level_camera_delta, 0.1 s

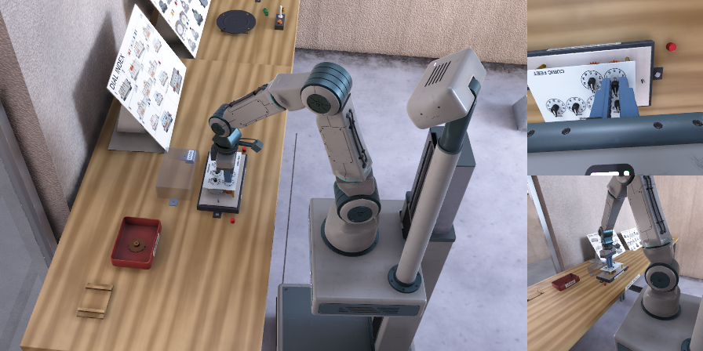R -80 1397 1217, 1 100 0, -10 0 -100, 9. Base. Camera 1489, 1 75 66, 100 -2 0

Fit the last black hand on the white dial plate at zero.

R501501500500500500491 B500500500
